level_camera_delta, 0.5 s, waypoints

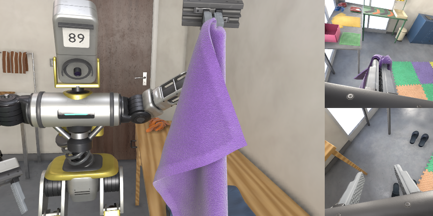R -334 387 479, 53 74 -41, -61 0 -79, 60. L 86 -29 428, -6 47 -88, -100 0 7, 3. Base. Camera 1363, 1 24 97, 100 -5 0

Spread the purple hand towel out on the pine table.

R500500500 L500500500500500500498 B500500500
